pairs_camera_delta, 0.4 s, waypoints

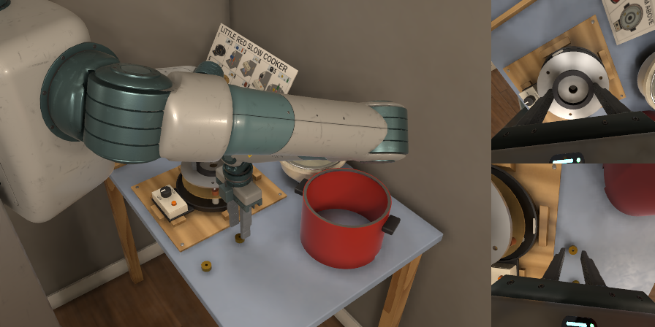R -15 162 1228, 2 77 64, 57 52 -64, 40. L -91 -8 1343, 1 77 64, 96 -19 21, 98. Base. Camera 961, -2 -77 -64

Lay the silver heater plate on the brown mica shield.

R: position x=+0 y=+0 z=+0 | L: position x=+0 y=+3 z=+2 rotation rx=+0.2 ry=-1.1 rz=-1.8 grip=-10 | base forward=+0 left=+0 turn_left=+0.0
